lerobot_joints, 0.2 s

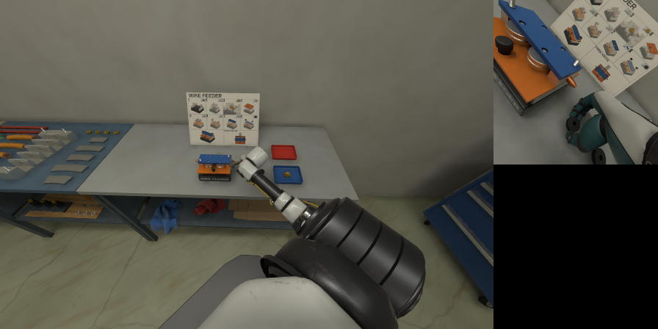R joints 4 29 94 11 -65 30, 468 -438 15, 0 0 -100, 91 -42 0, 23, tips 15 27 124, 24 66 125, 7 65 125, -10 43 56, -22 41 51. Torso joints 432. Base. Head -43 47. Camera 50 -59 675, 50 -46 -73, -68 -74 0
{"j1.pos": 4.5, "j2.pos": 28.9, "j3.pos": 93.9, "j4.pos": 11.4, "j5.pos": -64.7, "j6.pos": 29.7, "grip.pos": 24, "thumb_x.pos": 14.7, "thumb_y.pos": 27.0, "thumb_z.pos": 124.3, "index_x.pos": 23.7, "index_y.pos": 65.6, "index_z.pos": 125.4, "middle_x.pos": 6.5, "middle_y.pos": 65.2, "middle_z.pos": 125.2, "ring_x.pos": -10.0, "ring_y.pos": 43.1, "ring_z.pos": 56.0, "little_x.pos": -22.1, "little_y.pos": 41.5, "little_z.pos": 50.8, "t1.pos": 432.1, "forward.pos": 0.0, "left.pos": 0.0, "turn_left.pos": 0.0, "pan.pos": -42.6, "tilt.pos": 47.0}

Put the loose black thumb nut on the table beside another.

{"j1.pos": 4.7, "j2.pos": 29.1, "j3.pos": 94.3, "j4.pos": 11.6, "j5.pos": -65.2, "j6.pos": 29.8, "grip.pos": 31, "thumb_x.pos": 14.7, "thumb_y.pos": 23.0, "thumb_z.pos": 124.3, "index_x.pos": 23.7, "index_y.pos": 69.6, "index_z.pos": 125.4, "middle_x.pos": 6.5, "middle_y.pos": 70.2, "middle_z.pos": 125.2, "ring_x.pos": -10.1, "ring_y.pos": 43.3, "ring_z.pos": 55.9, "little_x.pos": -21.8, "little_y.pos": 41.5, "little_z.pos": 50.7, "t1.pos": 432.1, "forward.pos": -0.1, "left.pos": 0.1, "turn_left.pos": 0.0, "pan.pos": -42.6, "tilt.pos": 47.0}
